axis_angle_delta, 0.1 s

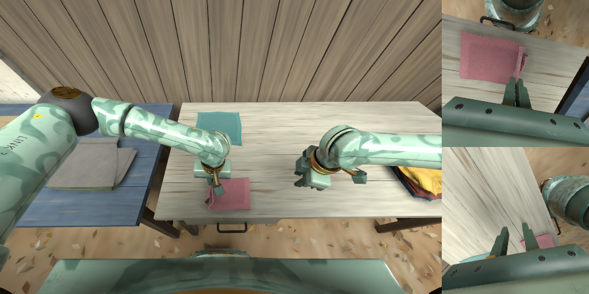R 354 -258 931, 14 1 -99, -96 27 -13, 29. L 364 31 882, 1 6 -100, 2 100 6, 4. Base. Head 0 52. Camera 137 0 1379, 61 0 -79, 0 -100 0

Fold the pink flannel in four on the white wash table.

left position: -0.1 -1.8 0.3; rotation: 1.00 0.01 0.00 2.5; gripper: 0.0
base: 0.0 0.0 0.0
